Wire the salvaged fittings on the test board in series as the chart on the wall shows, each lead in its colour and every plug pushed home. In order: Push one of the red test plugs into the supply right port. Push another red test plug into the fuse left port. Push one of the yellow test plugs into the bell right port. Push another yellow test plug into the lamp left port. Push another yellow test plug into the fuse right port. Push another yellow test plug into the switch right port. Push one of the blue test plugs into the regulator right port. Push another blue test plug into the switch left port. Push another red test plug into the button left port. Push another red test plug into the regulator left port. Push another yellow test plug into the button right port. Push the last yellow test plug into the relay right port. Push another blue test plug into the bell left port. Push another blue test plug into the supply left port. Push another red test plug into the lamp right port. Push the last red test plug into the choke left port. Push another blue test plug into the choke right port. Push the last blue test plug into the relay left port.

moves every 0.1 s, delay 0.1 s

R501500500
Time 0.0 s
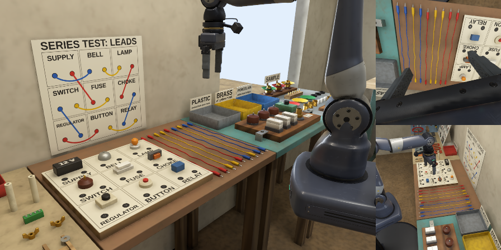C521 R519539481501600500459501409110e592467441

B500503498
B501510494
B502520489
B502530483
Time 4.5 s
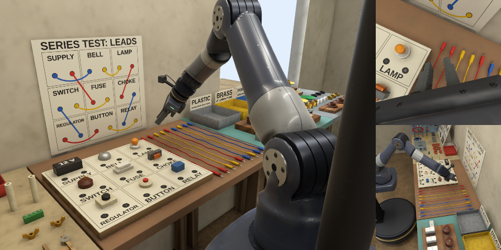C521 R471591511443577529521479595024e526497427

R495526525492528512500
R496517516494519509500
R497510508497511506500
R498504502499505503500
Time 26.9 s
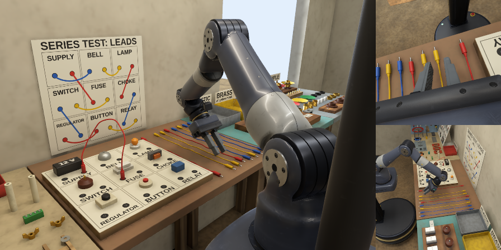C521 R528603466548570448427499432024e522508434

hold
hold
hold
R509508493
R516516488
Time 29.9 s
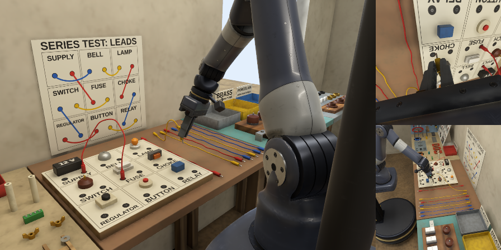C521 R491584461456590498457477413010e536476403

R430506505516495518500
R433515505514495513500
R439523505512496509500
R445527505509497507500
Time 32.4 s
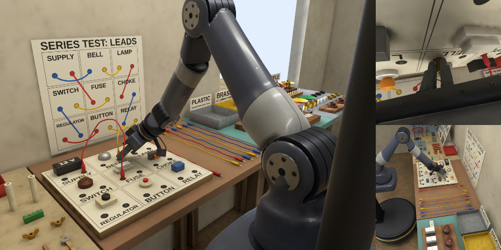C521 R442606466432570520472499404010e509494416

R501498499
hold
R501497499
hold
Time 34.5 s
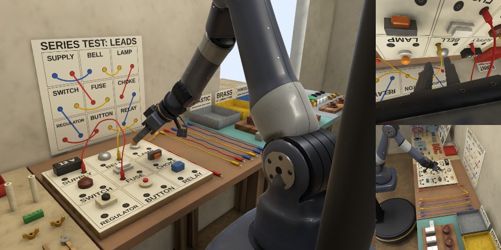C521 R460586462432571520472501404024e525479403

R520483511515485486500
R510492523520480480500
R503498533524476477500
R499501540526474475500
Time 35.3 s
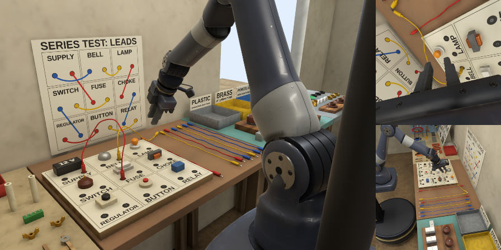C521 R468579484466587535548549427024e523479403

R496506542523475470500
R496507539522476469500
R496509535520477469500
R496516528517481472500
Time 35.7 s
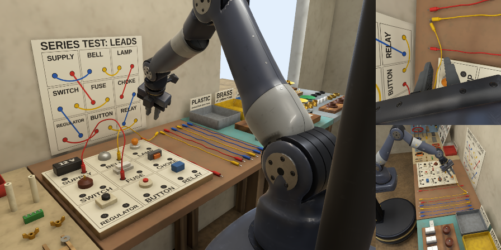C521 R467582503489583555589534468024e514488411

R498522520514485477500
R498525511510489484500
R499525505506494490500
R500521501502497495500
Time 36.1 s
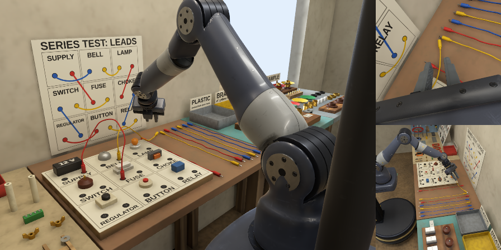C521 R465590513501572569600503495024e506498417

R501514499
R501506499
hold
hold
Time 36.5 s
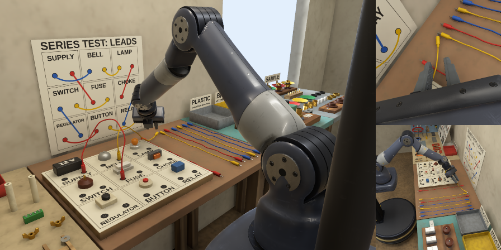C521 R465597513502571570600499498024e504502419

hold
R502500503500503499500
R503501507500506498500
R502505514500508499500
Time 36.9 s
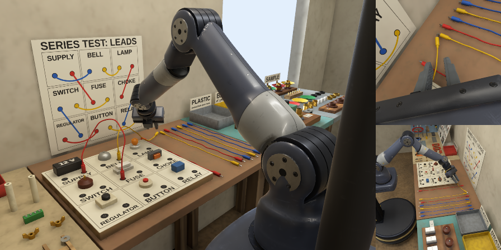C521 R465597514505571570600498495024e503503419

R502508520501509500500
R502511522500508500500
R502511521500507501500
R502508517501504502500
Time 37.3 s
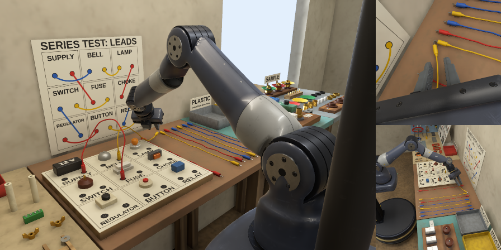C521 R466601523514571569598497483024e500512424

R501505511501502502500
R501502505
hold
hold
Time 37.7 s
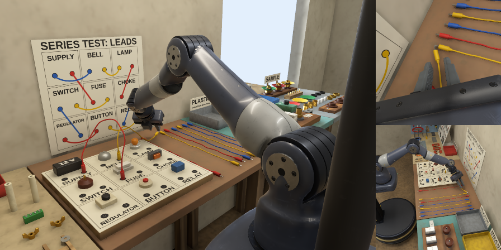C521 R466604527515571569598499480024e499517428

hold
R500507510
R500516519
R502520520
R502515515
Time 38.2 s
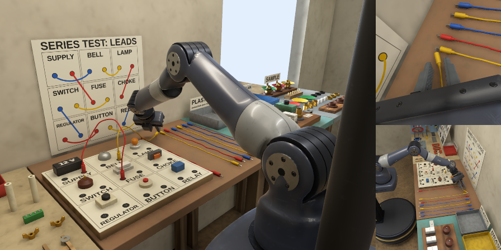C521 R466608531515571569598499480024e499523430

R502510509
R502506505
R501502502
hold
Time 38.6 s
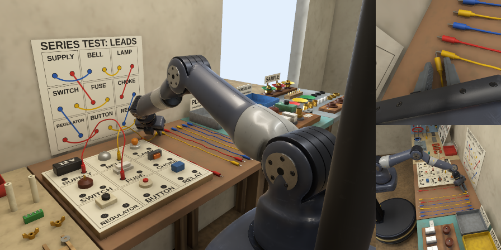C521 R467613536515571569598499480024e499530433

R500500500501500500476
hold
hold
hold
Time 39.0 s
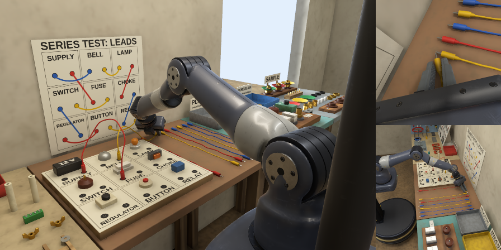C521 R467613536515570570598499479011e499531434

R501500499
hold
hold
R501497497499501502500
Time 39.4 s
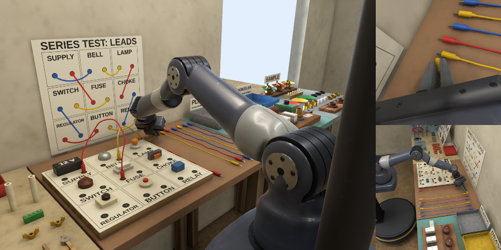C521 R467613536515570570598499480010e499530433

R500492494497503504500
R501485489494506508500
R502481482490510514500
R502478472485514521500
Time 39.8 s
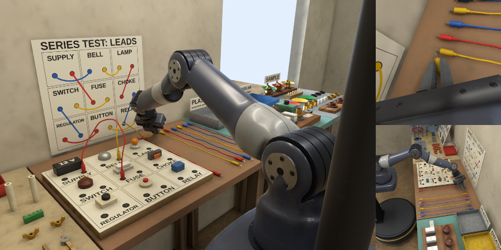C521 R467609533513576564596507473010e500526433

R500477463481517526500
R499478456478519529500
R497481451476520531500
R494485449475520531500
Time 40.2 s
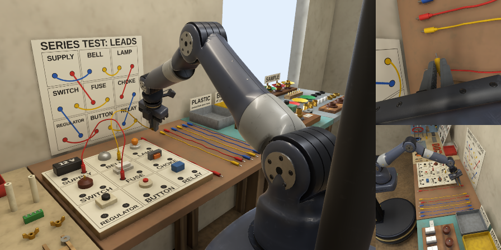C521 R466600516493591540577531444010e507510428

R492488448474521531500
R490492448473522531500
R488496451474523529500
R487501456475524526500
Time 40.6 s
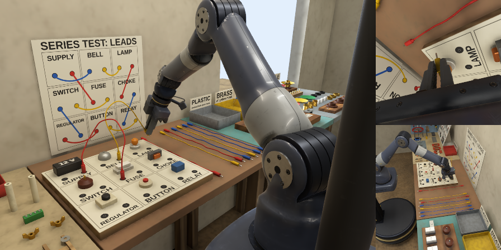C521 R462596494458590514537531412010e517497423

R487504461476524524500
R489506472480521519500
R492507481485517513500
R494507488490512508500
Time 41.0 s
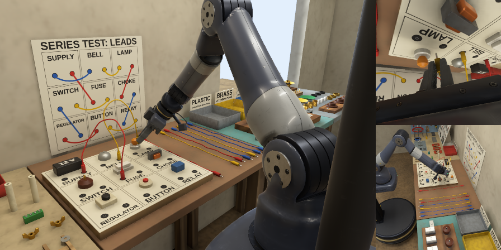C521 R456598480435575506498507400010e520494421

R496505494494507505500
R499503497
hold
hold
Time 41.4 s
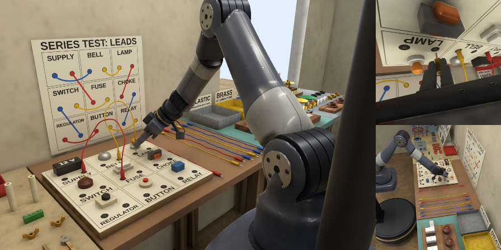C521 R454600477431572507489499401010e519495422

hold
hold
hold
R500502499
R500504499501501500500
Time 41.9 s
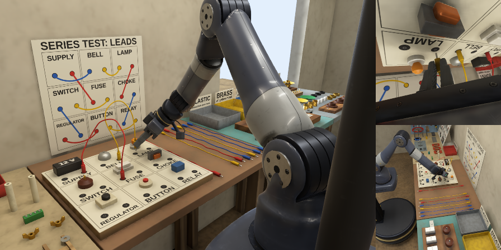C521 R454600477431572507489499401010e519495422

R500505499
R501504499
R501503499
R501503499
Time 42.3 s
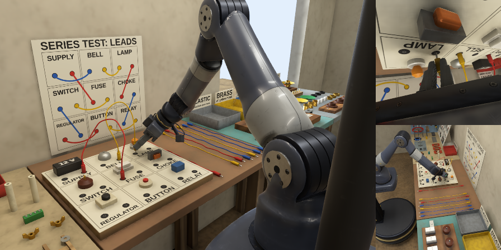C521 R454602477431572508488499401010e518496423

hold
R501503500
hold
hold
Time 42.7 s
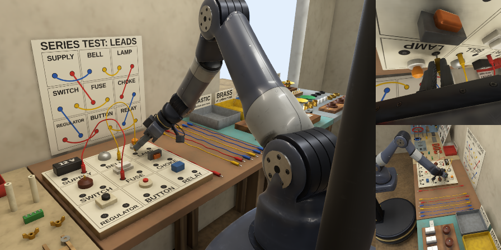C521 R454603477430571508488499401010e518496423

R501501499
R500499499
R501497499
R501495499
hold
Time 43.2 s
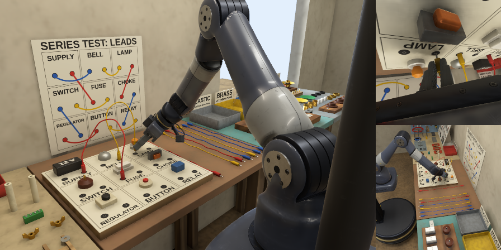C521 R454602477431572508488499401010e518496422

R500498500
R500498500
hold
hold
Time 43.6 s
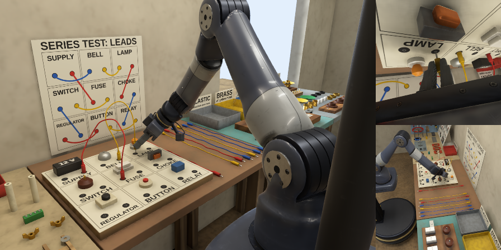C521 R454601477431572508488499401010e519495422

hold
R500500500501500501500
R499501500502500502500
R499503500
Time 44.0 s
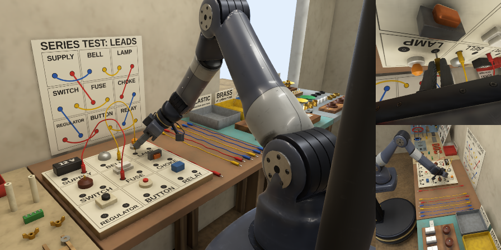C521 R454601477430571509488500401010e519495422

R500504499
R500504499
R501503499
hold
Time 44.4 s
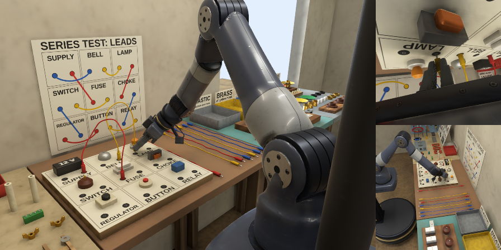C521 R454603477430570509488501401010e518496423

R501501500
hold
hold
hold
R500502499
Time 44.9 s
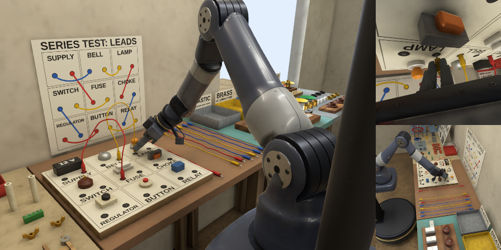C521 R454604477429570509488501401010e518497423

R500503499
R501505499
R501507499
R501509500
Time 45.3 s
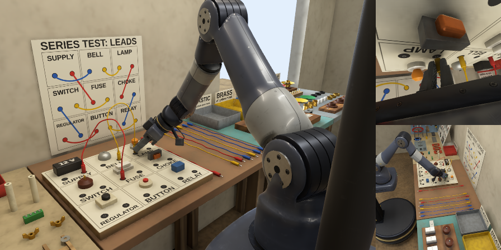C521 R454605477429570509488501401010e518497424

R501509499
R501507499
R501505499
R501502499
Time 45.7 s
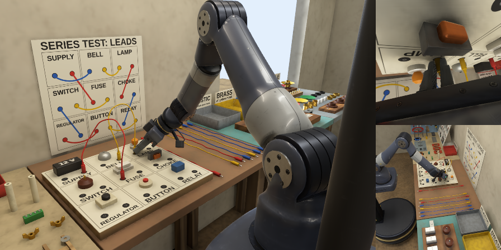C521 R454606477429569509488501401010e518498425

R501499499
R501498499
hold
hold
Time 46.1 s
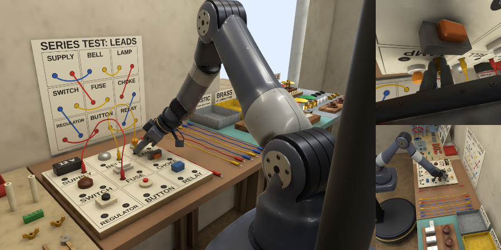C521 R454606477430570509488501401010e518498424

R501500499
R501501499500499500515
R501502499500500500514
R501501500500500500500
hold
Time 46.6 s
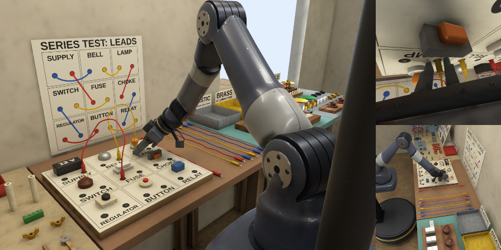C521 R454607477430570509488501401024e517498425

R501498500
R504493499
R509487499
R518480498
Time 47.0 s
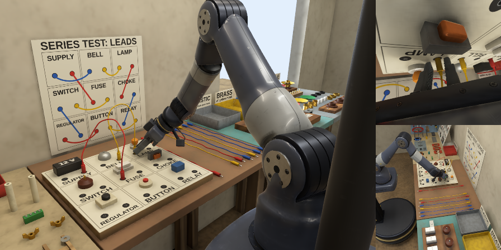C521 R455605477430570509488501401024e518498424

R526472498
R537463497
R543457495
R543458495497503501500
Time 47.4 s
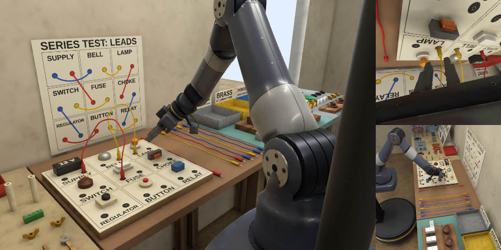C521 R468591476429570509488501401024e526489418

R541462497492508501500
R533472501486515501500
R524481507479522502500
R515492513473529503500
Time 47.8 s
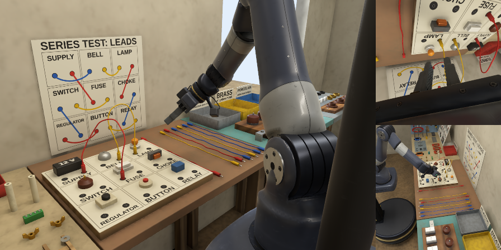C521 R484577475430570510472486405024e537479408

R509500519470534504500
R505505523469536504500
R503507525468537505500
R501509527469538506500
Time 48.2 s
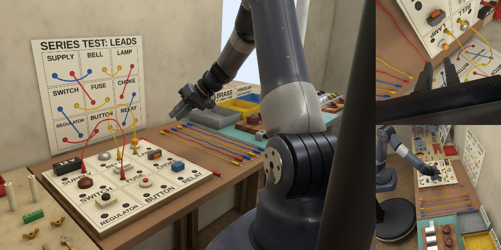C521 R487577484431571514434448446024e539480411

R501511528469538506500
R500512529470538506500
R498513530471539507500
R497514530473540508500
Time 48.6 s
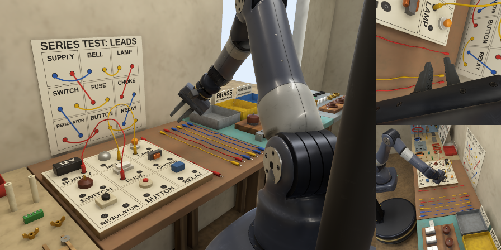C521 R488582497435573520429432517024e538486419

R496515531473540509500
R495515531474540510500
R495516531476541511500
R494517531477541513500
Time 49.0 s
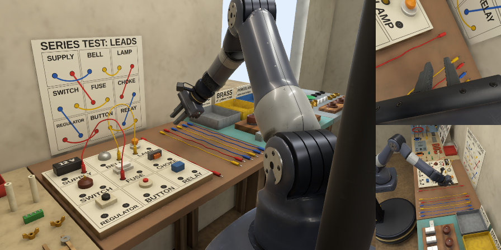C521 R486590511439574529468443576024e535494427

R493518531478541514500
R492518530478542515500
R492518528480541516500
R493516523483537516500
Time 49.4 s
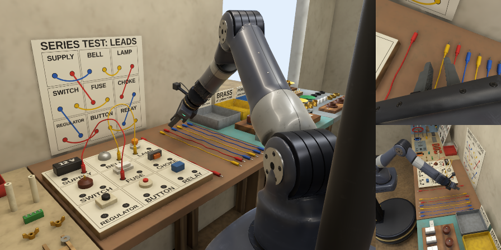C521 R483598525445573541532473591024e531503433

R494513518487531514500
R496509512491522511500
R498505506494514507500
R499502502497507504500
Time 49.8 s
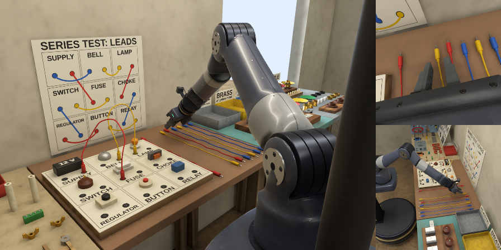C521 R481604532450571550569498572024e527510437

hold
hold
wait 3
R501498499
hold
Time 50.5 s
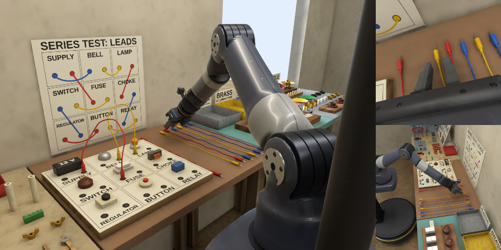C521 R480604532451571550572500570024e527511437

hold
hold
R492507504
R484515509500501500500
R483518510
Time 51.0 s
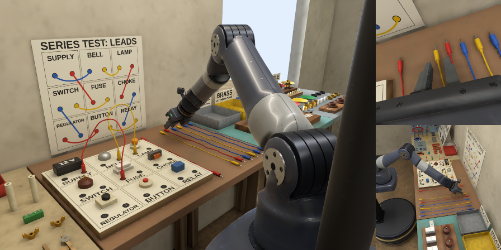C521 R479605533451571551572500570024e526512438

R488515509
R494510505
R497505503
R498501501501500500500
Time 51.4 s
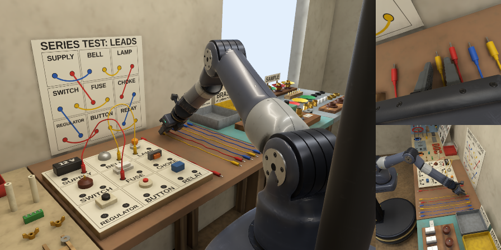C521 R474612537451571551572500569024e523521441

hold
hold
R501499499500500500476
hold
